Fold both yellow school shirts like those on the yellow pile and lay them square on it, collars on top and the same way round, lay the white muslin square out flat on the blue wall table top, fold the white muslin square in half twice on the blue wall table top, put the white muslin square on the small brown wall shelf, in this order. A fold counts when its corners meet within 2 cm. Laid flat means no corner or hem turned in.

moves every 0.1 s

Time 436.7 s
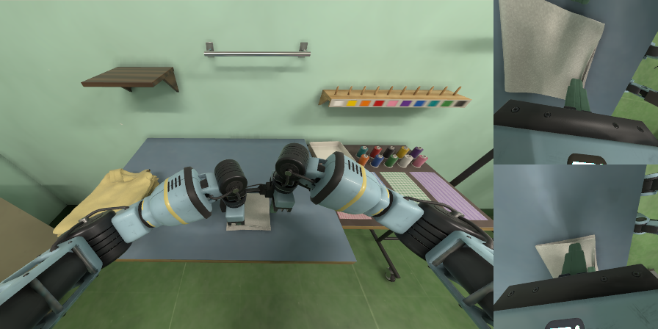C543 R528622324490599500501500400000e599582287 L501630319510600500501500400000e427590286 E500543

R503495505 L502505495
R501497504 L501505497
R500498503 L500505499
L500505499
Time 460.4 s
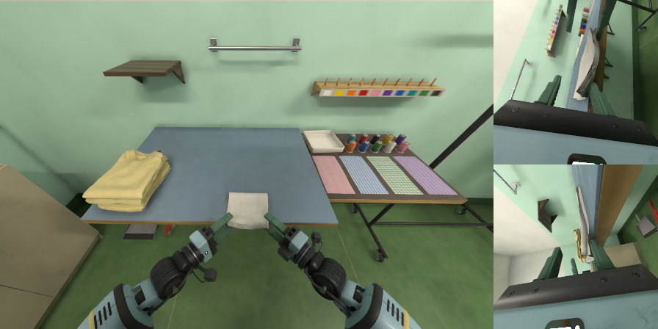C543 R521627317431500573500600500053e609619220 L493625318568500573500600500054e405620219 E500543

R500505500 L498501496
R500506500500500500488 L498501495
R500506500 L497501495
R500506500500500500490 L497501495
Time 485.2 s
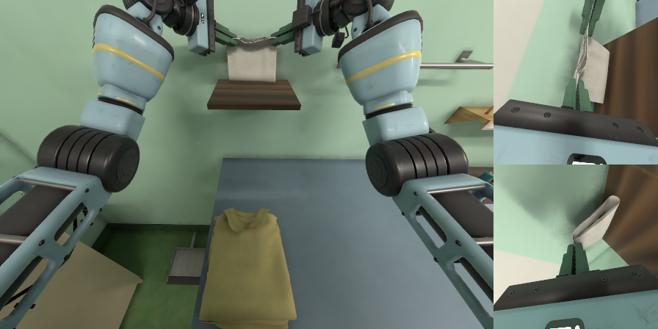C543 R524517392432535564500588452003e574549301 L497515393568535565500588452003e444546300 E500543

R500506494 L500505495
R500506493 L500506494
R500506493 L500506492
R500506492 L500506491
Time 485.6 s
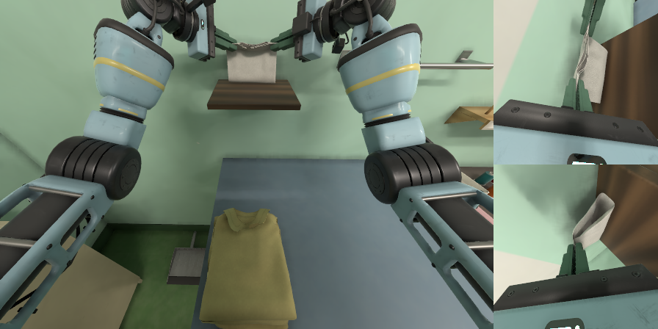C543 R524520389432535564500588452003e575554300 L497517390568535565501588452003e442551300 E500543

R500505491e500513498 L500505491
R500505490 L500505490e500513499
R500505490 L500505490
R501503494 L501504493
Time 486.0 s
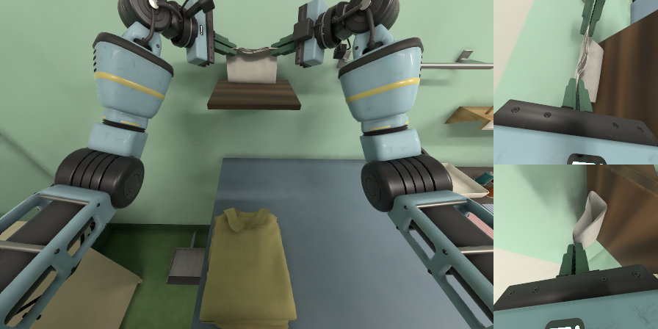C543 R524522384432535564500588452003e576559300 L497519386568534565501588452003e442557300 E500543

R500501498
L500500500
hold
hold
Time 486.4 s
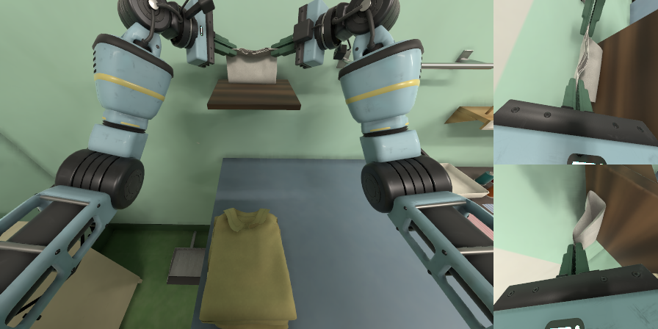C543 R524522384432535564500588452003e576560300 L497519385568535564501588452003e442557300 E500543

hold
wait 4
R500503495 L500503495
R500507491501500500500 L500507491
R500508490 L500509490
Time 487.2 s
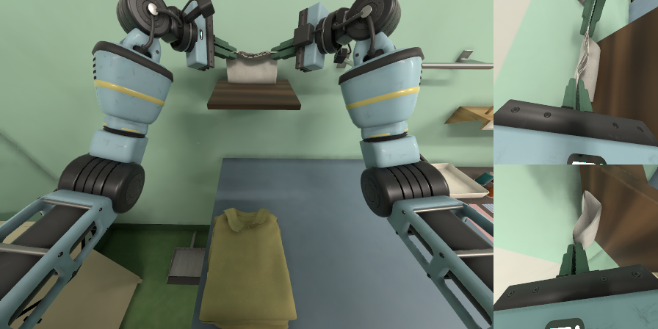C543 R524524382432535564500588453003e577562299 L497521383568535565501588452003e441560299 E500543

R500508490 L500508490501500500500
R500508490 L500508491
R500508491501500500500 L500508491
R500507491 L500507491
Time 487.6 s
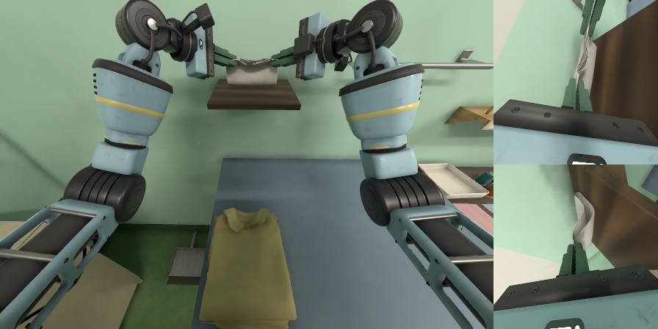C543 R524527377432534565500589454003e578568298 L497525379568534565501588453003e439566298 E500543

R500508491 L500508491
R500508491 L500508491501501500500
R500508491501500500500 L500508491
R500508491 L500508491501500500500
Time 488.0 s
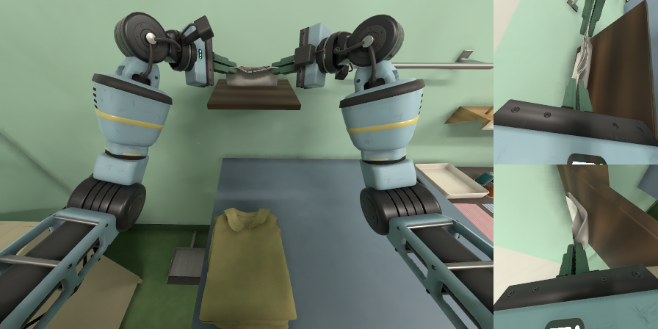C543 R524531373432533565500589455003e580573296 L497528375568533565501589454003e438571296 E500543

R500508492 L500508491
R500508492501499500500 L500508492
R500507492 L500507493501500500500
R501507493501500500500 L500507493
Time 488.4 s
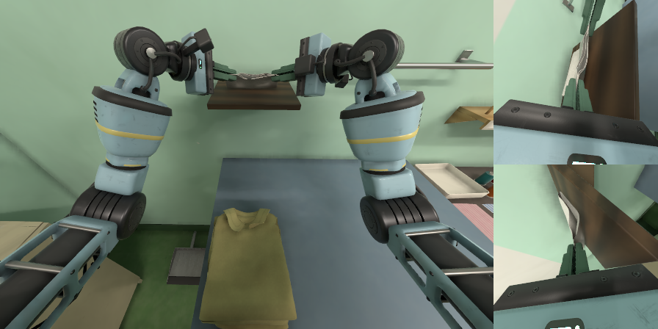C543 R524534370431532565500590456003e581578294 L497531371568532566501590456003e437576295 E500543

R500506494 L500507493501500500500
R500506494501500500500 L501506493
R500506494501500500500 L501505494501500500500
R500505494501500500500 L500505494
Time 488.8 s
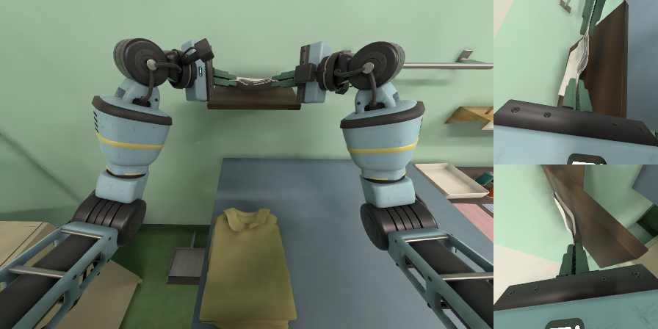C543 R524537367432531566500590457003e582582292 L497534368568531566501590457003e436580293 E500543

R500505495501500500500 L500505495501500500500
R500504495 L500504495
R500504495501500500500 L500505495501501501500
R500504495 L499504496
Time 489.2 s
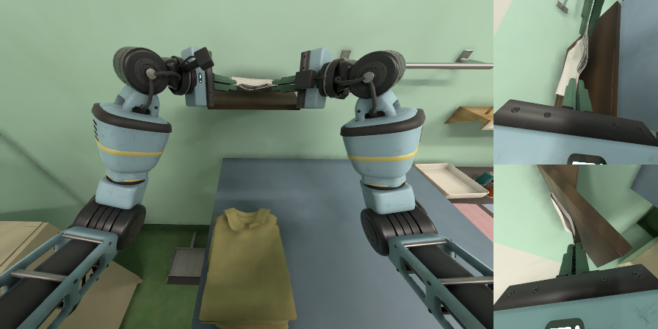C543 R524538365432530566500591459003e583584290 L497536366568530566500591459003e435583292 E500543

R500503496 L499503496501500500500
hold
hold
R500501500
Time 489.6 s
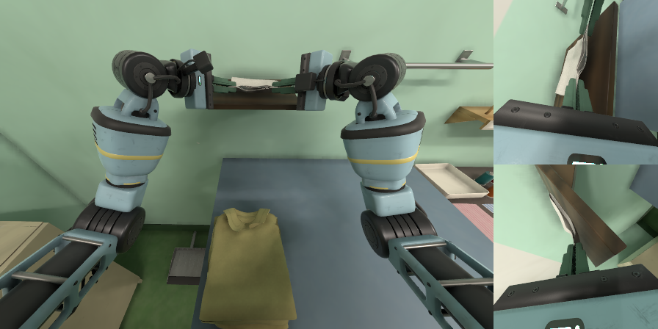C543 R524539364432530566500591459003e583585290 L497536365568530567500591459003e435584291 E500543

hold
R500500500501500500500
hold
R501500500500500500505 L500500500500500500510
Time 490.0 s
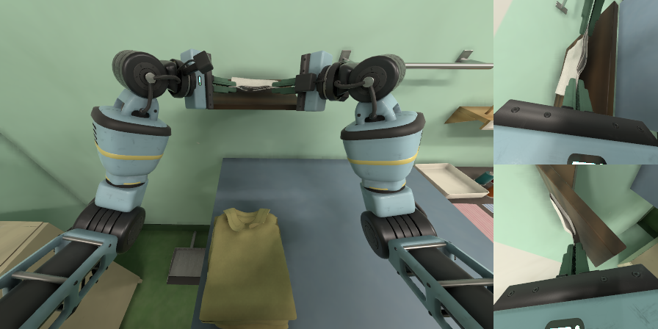C543 R524539364432530567500591460003e583586290 L497536365568530567500591459003e435584291 E500543

L500500500500500500505
R500500500
hold
hold
hold
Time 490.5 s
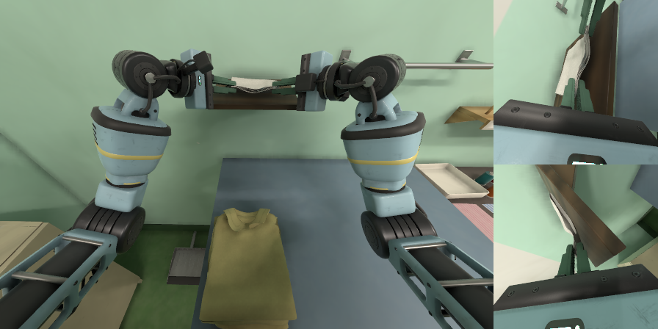C543 R524539364432530567500591459007e583586290 L497536365568530567500591459006e435584291 E500543

R500500500500500500507 L500500500500500500508
hold
hold
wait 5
R501500500
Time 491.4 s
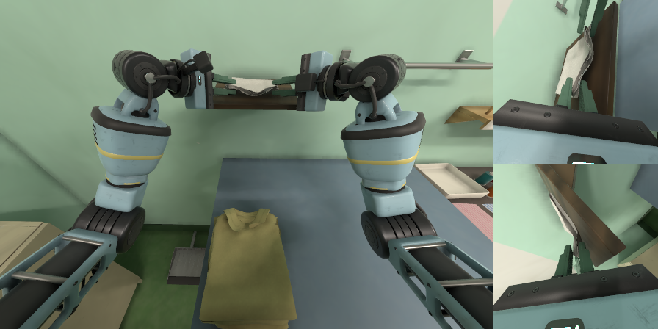C543 R524539364432530567500591459014e583586290 L497536365568530567500591459014e435584291 E500543

R502500500 L498500500
R503500500 L497500500
R504500500 L496500500
R505500500 L495500500
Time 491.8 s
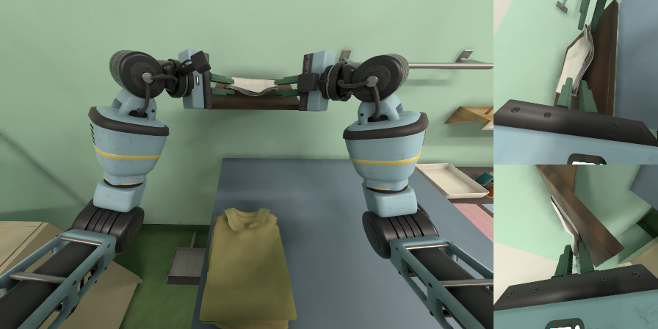C543 R525539364432530567500591459014e584586289 L495536365568530567500591459014e434584291 E500543

R506500499 L494500499
R507500499 L493500499
R507500499 L493500499
R507500500 L493500500
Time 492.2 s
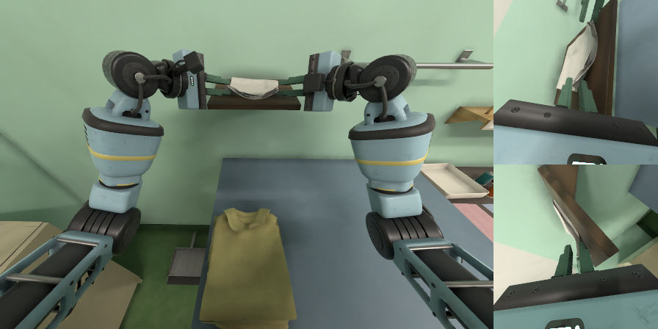C543 R528539364432530567500591459014e586586289 L492537365568530567500591459014e432584290 E500543

R507500500 L493500500
R507500499 L493500499
R507500499 L493500499
R507499499 L493499499
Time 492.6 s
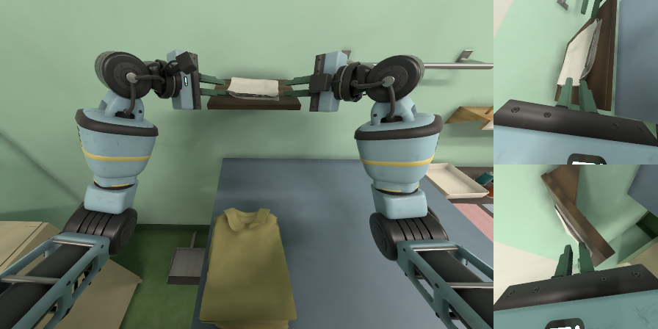C543 R532539364432530567500591459014e588586288 L489536365568530567500591459014e430585290 E500543

R507499499 L492499499
R508500499 L492500499
R508500499 L492500499
R508499499 L492499499
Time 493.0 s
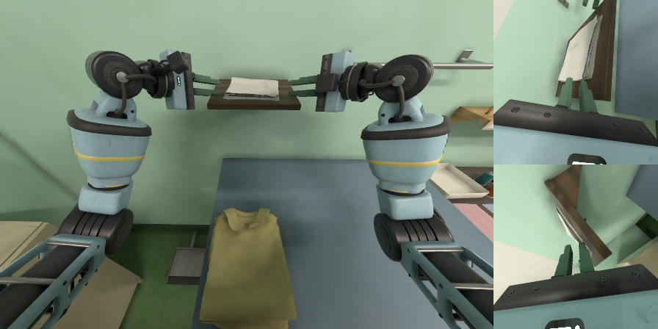C543 R535539363432530567500591459014e590586288 L486536364568530567500591459014e428585289 E500543

R509499499 L492499499e499501499
R507500499 L494500499
L497500499
L499500500
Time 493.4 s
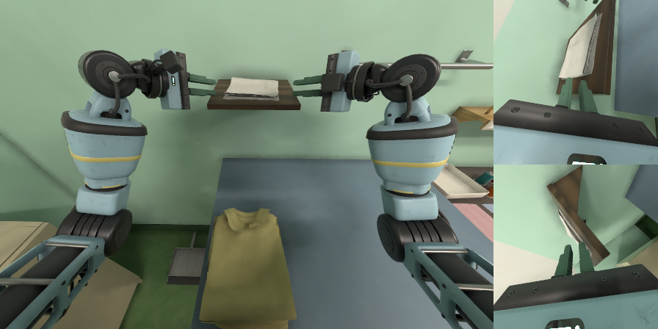C543 R537539363432530567500591459014e591586287 L483536364568530567500591459014e428585289 E500543

hold
hold
R501498497 L499498497
R502496494 L498496494
R503494493 L497495493
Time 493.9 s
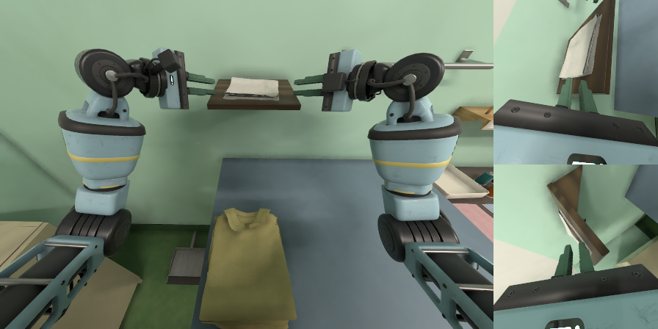C543 R538538361432530567500591459014e592586287 L483535363568530567500591459014e427585289 E500543

R503494493 L497495494
R503495493 L497495494
R502496493 L498495493
R502495493 L498495492
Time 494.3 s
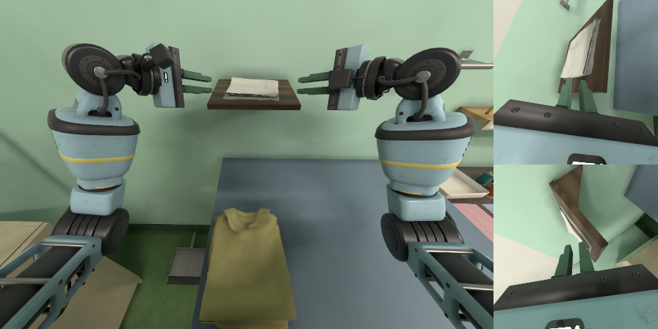C543 R539536358432530567500591459014e593586287 L482533360568530567500591459014e426585289 E500543

R502495493 L498495492
R502495492 L498495493
R501496492 L499495493
R501496492 L499495492
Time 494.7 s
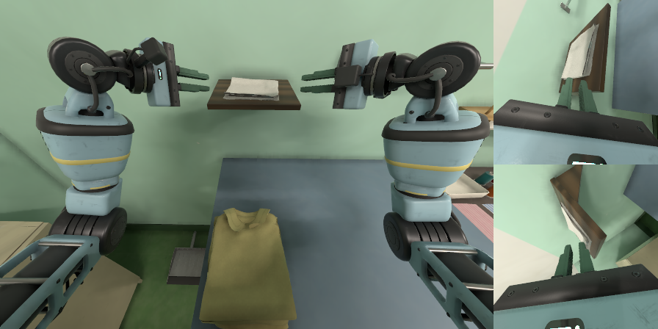C543 R540534355432530567500591459014e594585287 L481531356568530567500591459014e425584289 E500543

R502496492e499500500 L498495492
R502495492 L498496492
R501496493 L498496492
R501498496
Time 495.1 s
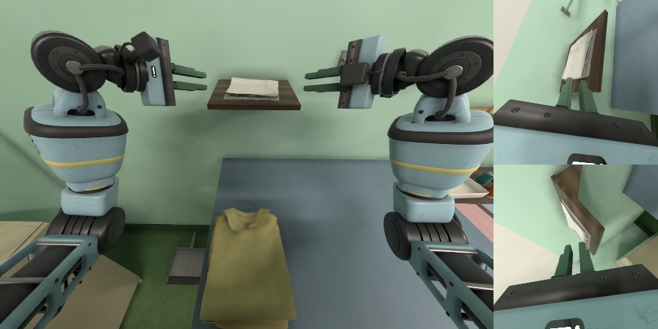C543 R540532352432530567500591459014e594585287 L480529353568530567500591459014e424584289 E500543

R501499498 L500499499
hold
hold
R501499492501500500506 L498498491501500500505
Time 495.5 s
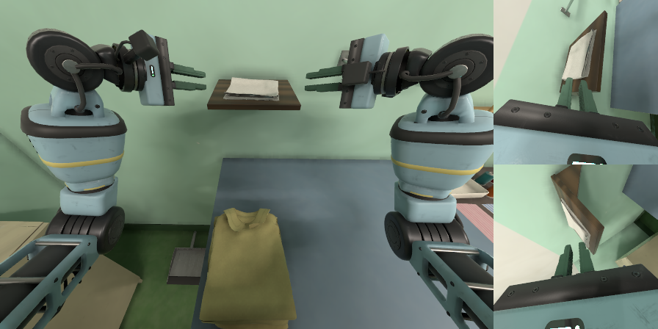C543 R540531351432530567500591459014e594585287 L480529352568530567500591459014e424584289 E500543

R503497483502500500511 L497497483502500500511
R504497480503500500500 L496497480503500500500
R504498480503500500505 L496498480503500500505
R504499481502500500500 L496499481502500500500
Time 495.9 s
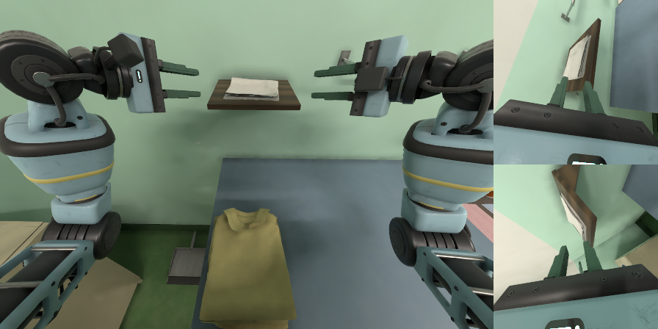C543 R542530342432527568500593463030e597587285 L478528343568527568500593463030e422586287 E500543

R504499481502500500508 L496498481502500500508
R504500481503500500500 L496499481503500500500
R505500480503500500508 L496500481503500500508
R504500480503499500500 L496500481502500500500
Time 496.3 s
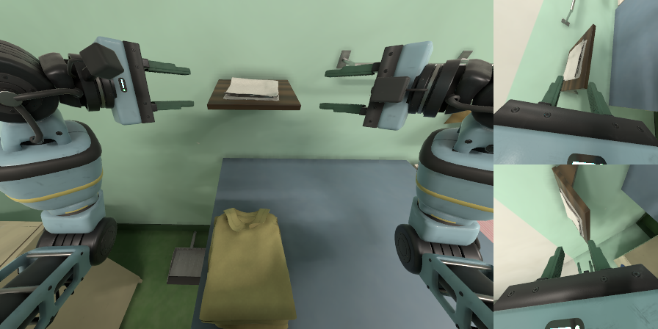C543 R544530334432524569500594467046e600590282 L477527335568524570501594467046e420588285 E500543

R504500481503499500508 L495500481502500500508
R504501481502500500500 L495501481503501500500
R504502481502500500508 L496501481503501500508
R504502481503500500500 L496502480503500500500e499507495
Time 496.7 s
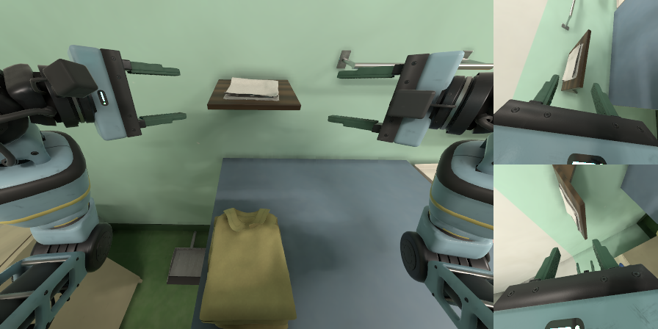C543 R546530325432521570500596471062e602593278 L475528326568521570500596471062e417591282 E500543

R504503481503500500508 L496503481503500500508
R505503481503500500500 L496503481503500500500
R504503483503500500500e501507492 L496503483502500500500
R502502489 L498502489501500500500
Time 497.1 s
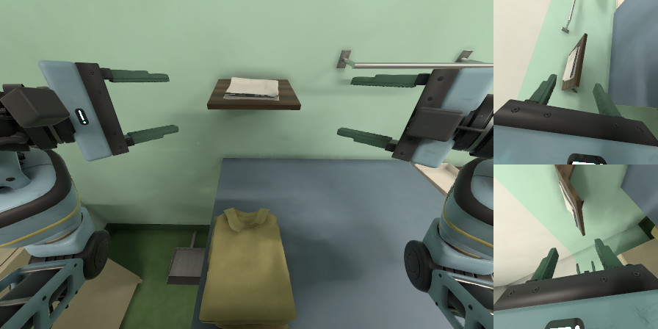C543 R548531317432518571500597475070e604596275 L473529318568518571501597475070e416594280 E500543

hold
hold
L500500501
hold
